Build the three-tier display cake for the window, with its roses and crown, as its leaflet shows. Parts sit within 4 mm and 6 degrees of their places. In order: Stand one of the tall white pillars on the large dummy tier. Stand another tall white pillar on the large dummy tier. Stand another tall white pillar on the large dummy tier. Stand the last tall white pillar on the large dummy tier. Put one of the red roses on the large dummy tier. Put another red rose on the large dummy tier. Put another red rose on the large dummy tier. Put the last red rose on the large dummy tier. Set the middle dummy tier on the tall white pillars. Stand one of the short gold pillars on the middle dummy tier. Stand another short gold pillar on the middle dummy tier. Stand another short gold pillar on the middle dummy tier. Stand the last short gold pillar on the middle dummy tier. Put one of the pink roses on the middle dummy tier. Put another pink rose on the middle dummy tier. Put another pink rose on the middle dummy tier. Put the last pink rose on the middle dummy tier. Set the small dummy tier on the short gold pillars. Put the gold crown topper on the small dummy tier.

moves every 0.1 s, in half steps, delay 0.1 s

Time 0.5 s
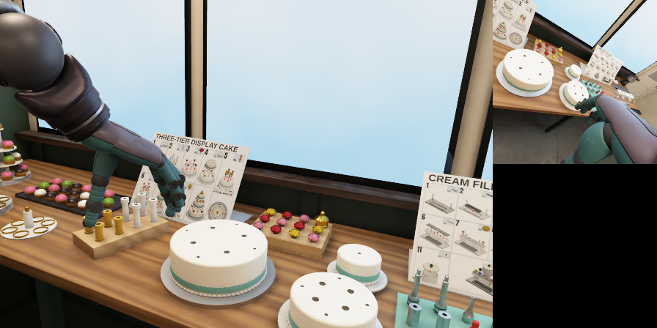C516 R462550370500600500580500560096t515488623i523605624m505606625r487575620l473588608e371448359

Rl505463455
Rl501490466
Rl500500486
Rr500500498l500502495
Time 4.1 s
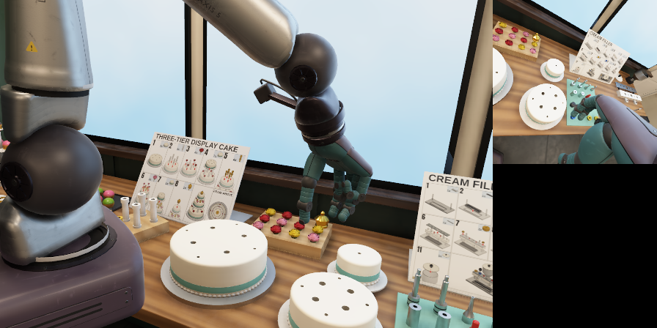C516 R530555384486599490579517559060t515509624i524582625m506586625r490540566l478539560e448448360

R420532609486500518500t500510500i500495500m500489500
R420532609487500516500t500502500i500496500m500495500
R420532609490502514500t500502500m500496500
R419532610492502513500t500502500l501500499
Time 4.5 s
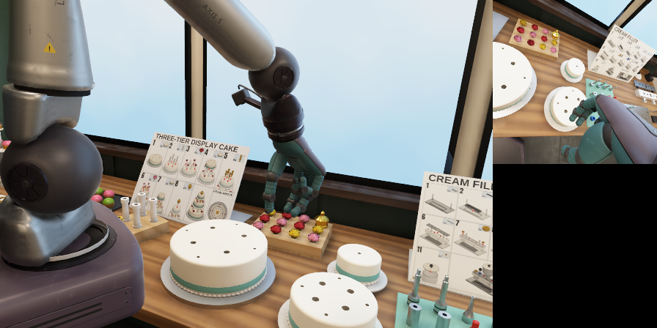C516 R516561403476595481576530558041t515518624i524573625m506574625r490540566l478539560e448448362

R419534610493502510500t501516497i499492499m500491498r500500498l501500498
R419534610493500510500t500506499i500497499m500497499r500500499l500500499
R419534607494500509500t500498500i500502500m500502500r500500501
R419532607r500500501l500500501
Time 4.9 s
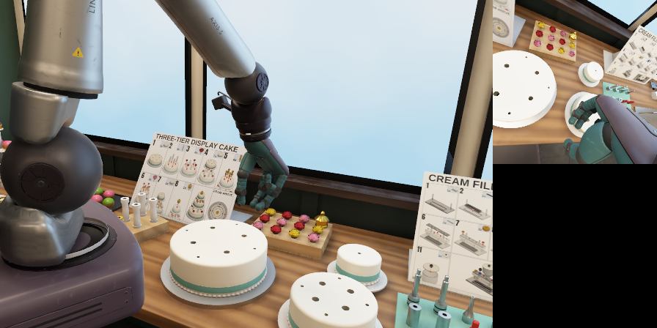C516 R502567422470592476574538556026t515527623i523568625m506569624r490540565l479539559e455449367

R416532606498502504500
R416532606e539520565
R416534606
R416534606
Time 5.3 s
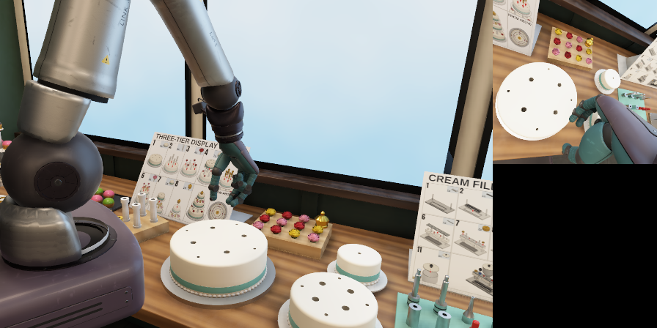C516 R487573443468591475573541555036t515521624i524572625m506573625r490540566l479539560e464452380

R416534606503500498500
R415532605507500495500
R417532604507500493500
R417532604509500491500
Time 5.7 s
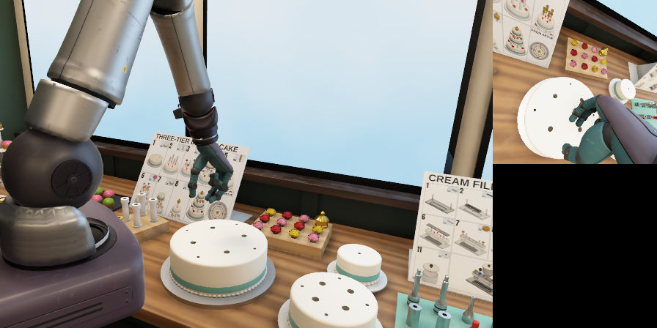C516 R474578460469592476574539555036t515521624i524572625m506573625r490540566l479539560e465456391

R417534604509500489500
R417534604511502487500
R414534603511502487500e449544590
R414534603512500486500e444548587
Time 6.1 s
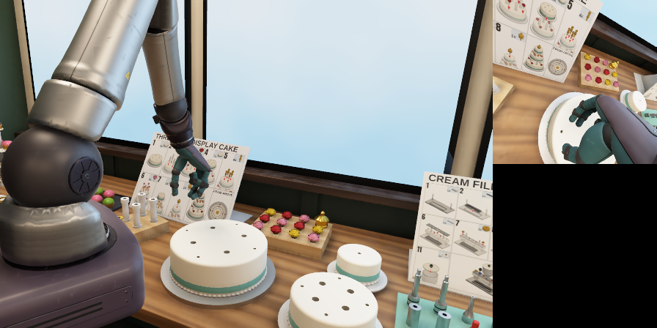C516 R461585479475595481576531557036t515521624i524572625m506573625r490540566l479539560e459462407

R416534602513500484500e434552584
R416536602516500481500e422556580
R414536600518500480500e414562576
R414538600518500477500e408570571
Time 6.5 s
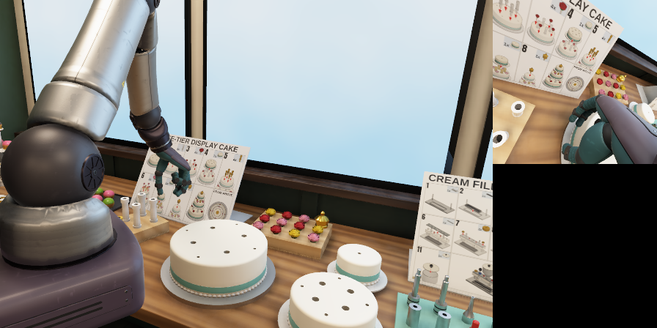C516 R447591497484598488579520558036t515521624i524572625m506573625r490540566l479539560e449470422

R418538595518500477500
R432538580518500480500
R449532559514500485500
R470522534509500491500
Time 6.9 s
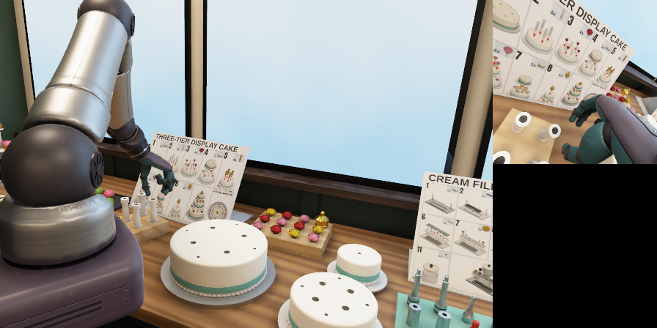C516 R434598514497600497580504560036t515521624i524572625m506573625r490540566l479539560e434483433

hold
hold
R499498498502500499500
hold
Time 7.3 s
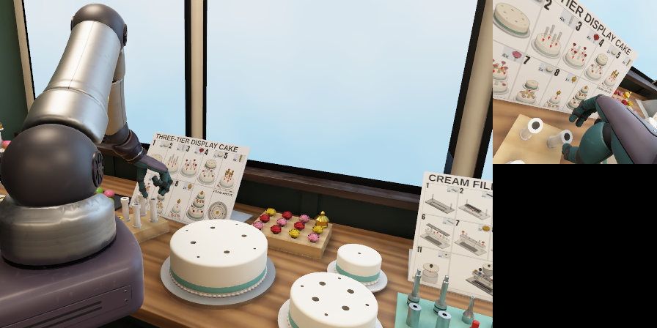C516 R432600517500600500580501560036t515521624i524572625m506573625r490540566l479539560e429487436

hold
R498518494
R497536492t500505500i500495500m500495500
R497536492t500501500i500499500m501500500
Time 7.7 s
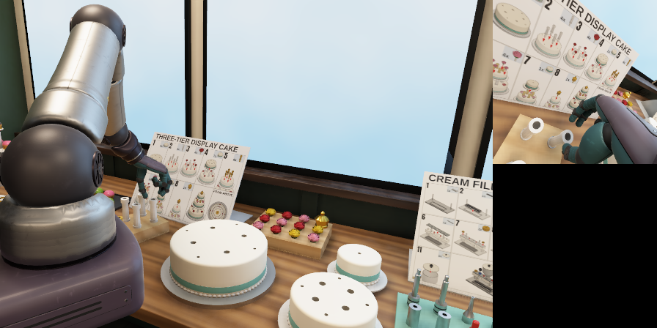C516 R431602517500600500580500560036t515522624i524572625m506572625r490540566l479539560e429488436

Rt500506500i500498500m500498500r500500499l500500499
R500506497t500503500i500496500m500496500r499500500l501500500
Rt500503500
Rt500503500i500495500m500496500l500500501
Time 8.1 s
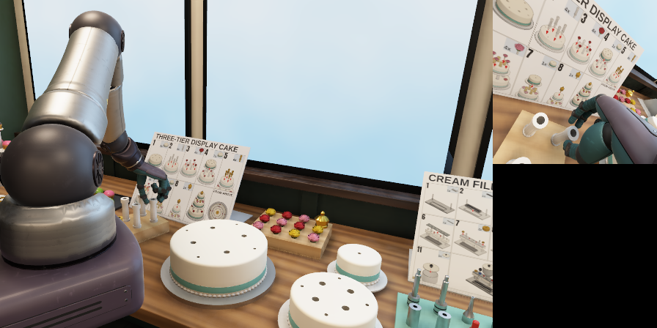C516 R431606517500600500580500560026t515527624i524568625m506568625r490540566l479539559e427490438

Ri500495500m500496500
Rt500503500m500496500r501500500
Rt500503500
Rt500504499m500499499r500500499l501500499
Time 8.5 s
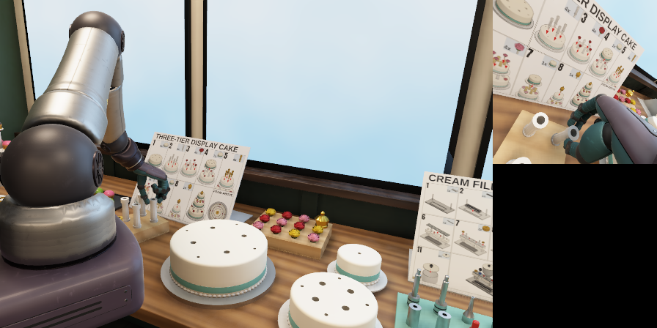C516 R431606517500600500580500560019t515529624i524563625m506564625r490540566l478539560e427491438

R499498496t500509498i499497499m500497499r500500497l501500497
R498496494t501511497i499495498m500496498
Rm500495498r500500497l501500497
Rt501511497i499493498m500493498r500500497
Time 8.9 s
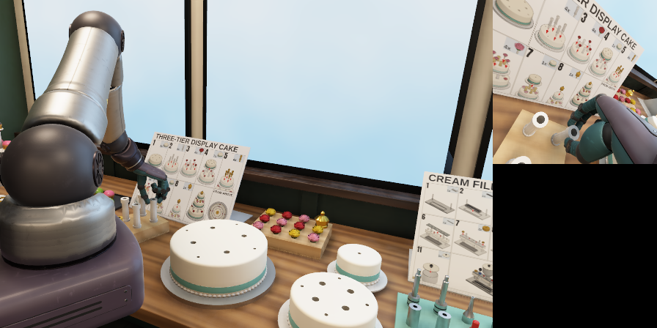C516 R431606516500600500580500560017t516531624i523562625m506564625r490540563l479539557e427490438

Rt501512497r500500497l500500498
Rr500500497l500500498
Rr500500497l500500498
Rt501513496m499493497l500501498
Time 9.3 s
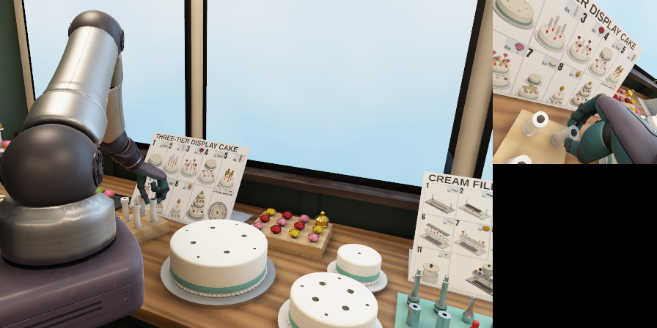C516 R431606516500600500580500560016t516531624i523561625m507563625r490540560l479539554e427490438

R500478497r500501498l500501498
R500446497
R507412493500502500500
R520392480500504500500r499501499l500501499
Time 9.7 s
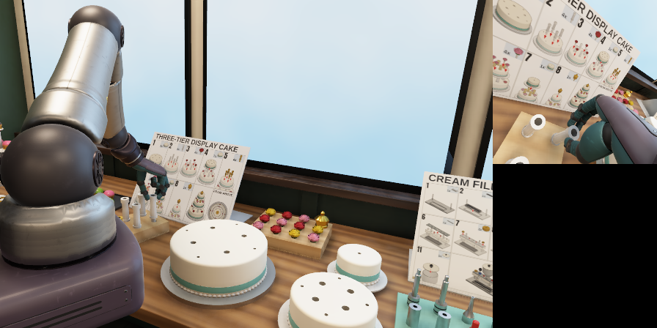C516 R431601516500600500580500560016t516531624i523561625m506563625r491541558l479540552e428488436

R542392465500510500500e536428450
R563406447500516500500e539430445
R581428435500520500500t500513496r500501499l500501499
R593448427500524500500
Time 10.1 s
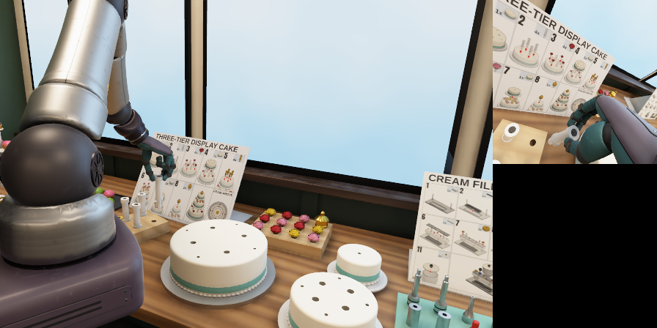C516 R439584510500600500584500554016t516531624i523561625m506563625r490541557l478541551e433476428

R599462422500524500500
R602474420500526500500
R604484418500526500500
R604492418499526498500
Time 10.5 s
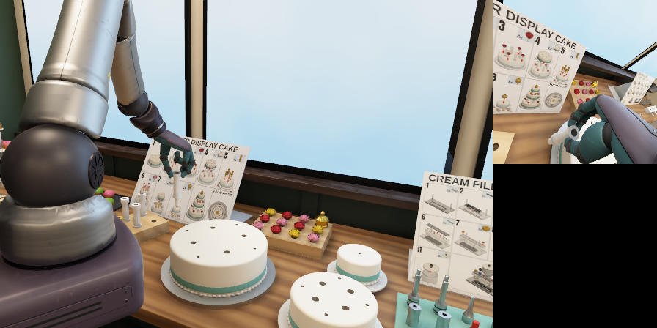C516 R455577497500600501591500542016t515531624i523561625m506563625r490542556l478542551e438467418

R604500418499526498500
R602508420499526498500
R591514428500524500500e528492485
R571522444500518500500
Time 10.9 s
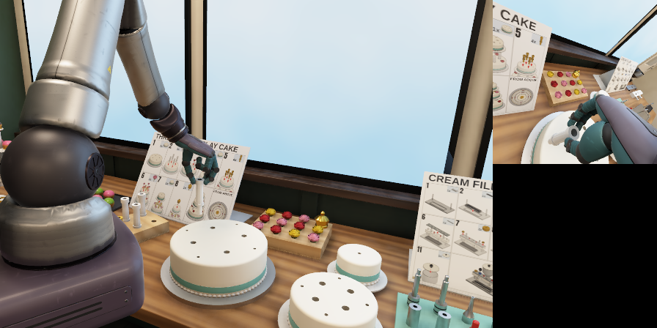C516 R473578484500600500596500527016t515531624i523561625m506563625r490542556l478542551e442462413

R545520463500512500500
R522514479
hold
hold
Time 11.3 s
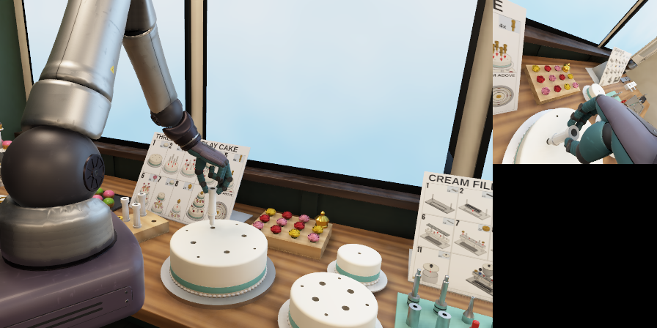C516 R481581478500600500598500520016t515531624i523561625m506563625r490542556l478542551e445462412

hold
R502504499
R500514500
R500524500
R500534500
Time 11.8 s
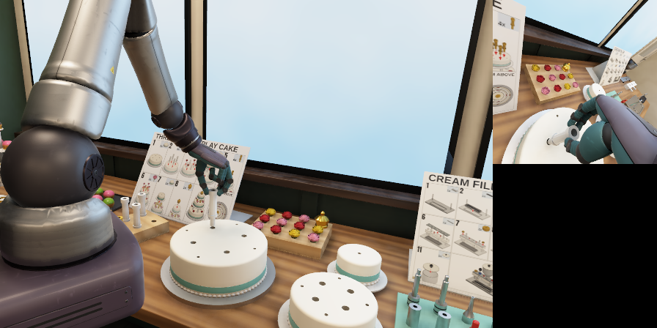C516 R481583478500600500598500520016t515531624i523561625m506563625r490542556l478542551e445463413

R500540497
R500540497
R499530496
hold
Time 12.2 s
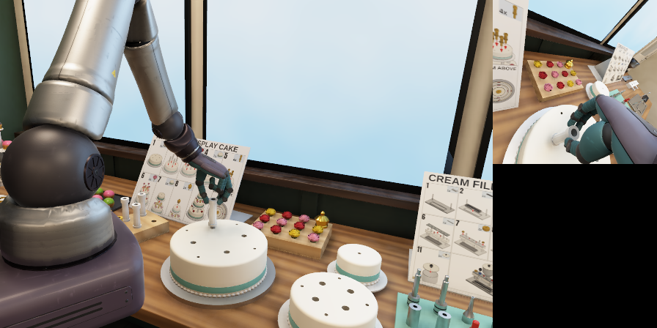C516 R481590478500600500598500520016t515531624i523561625m506563625r490542556l478542551e445466417

hold
hold
hold
Rt500506498i500497499m500497498
Rt500499500i500499500m500499500
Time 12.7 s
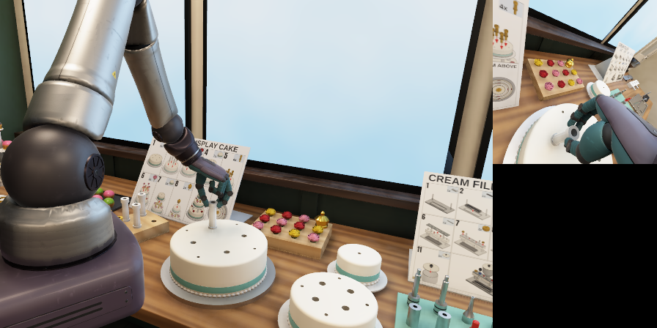C516 R481591478500600500598500520017t515531624i523561625m506563625r490542556l478542551e444467419

Rt500498500i500502500m500502500
Rt500497500i500505500m500504500
Rt500495500i500507500m500506500r500499502l500499501
Ri500506500r500497503l501497503
